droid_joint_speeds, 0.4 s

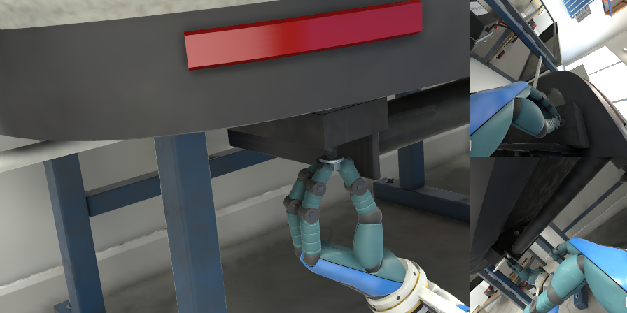R joints -26 18 -35 123 85 -15 6, 346 46 97, 12 99 0, 99 -12 0, 96, tips 15 -12 123, 21 106 124, 4 106 125. L joints 6 8 -24 74 47 97 102, 452 245 168, 0 0 100, -47 -88 0, 6, tips 17 -36 124, 24 -57 125, 6 -55 124. Torso joints 110. Base. Camera 8 667 363, 79 -56 -27, -60 -80 -11

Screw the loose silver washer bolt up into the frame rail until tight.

[0.00, 0.00, 0.00, 0.00, 0.00, 0.00, 0.00, 0.00, 0.000, 0.000, 0.000, 0.000, 0.000, 0.000, 0.000, 0.000, 0.000, 0.10, -0.09, 0.12, -0.16, -0.05, 0.18, -0.19, 1.00, -0.002, 0.011, 0.005, 0.000, -0.006, 0.004, 0.000, -0.006, 0.002, 0.000, 0.000, 0.000, 0.000]
